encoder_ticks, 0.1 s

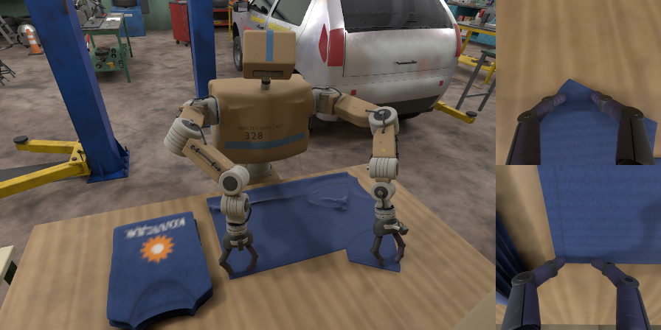R joints 109 17 -125 74 -56 9 60, 551 -230 799, 26 0 -97, 0 100 0, 39, tips 0 -29 146, 0 27 147. L joints 102 19 -123 65 -44 -6 -130, 642 252 799, 54 0 -84, 0 -100 0, 39, tips 0 28 146, 0 -27 146. Torso joints 389. Base. Camera 1040 -354 1574, -78 22 -59, 26 96 2
3286,2244,627,2891,1410,2153,2730,39,0,-29,146,0,27,147,3208,2268,654,2790,1545,1980,575,39,0,28,146,0,-27,146,389,0,0,2048

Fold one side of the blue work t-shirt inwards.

3280,2244,626,2888,1414,2149,2729,40,0,-29,146,0,28,147,3201,2267,652,2786,1552,1977,573,40,0,29,146,0,-28,146,389,0,0,2048
